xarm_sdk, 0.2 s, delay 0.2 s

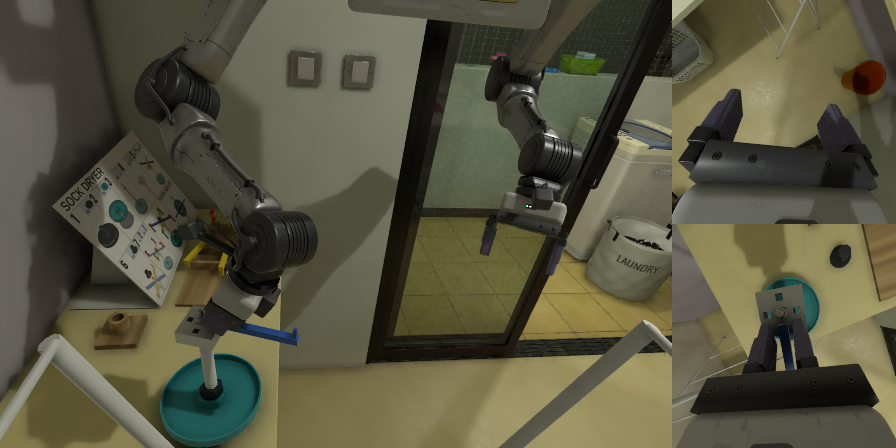R 410 -244 227, 1 -51 -86, -100 -3 0, 23. L 196 198 274, 48 -12 -87, -42 -90 -11, 94. Base. Camera 777 -31 645, -84 -13 -53, -20 98 8
right.set_servo_cartesian([410.0, -244.3, 226.6, 179.9, -30.6, -88.3])
right.set_gripper_position(210)
left.set_servo_cartesian([195.8, 197.8, 273.9, -172.7, -29.1, -28.3])
left.set_gripper_position(850)
base.move(0.0, 0.0, 0.0)

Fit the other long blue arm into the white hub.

right.set_servo_cartesian([406.3, -245.4, 246.8, 179.9, -30.6, -88.8])
right.set_gripper_position(255)
left.set_servo_cartesian([195.8, 197.8, 274.0, -172.7, -29.1, -28.3])
base.move(0.0, -0.1, 0.0)
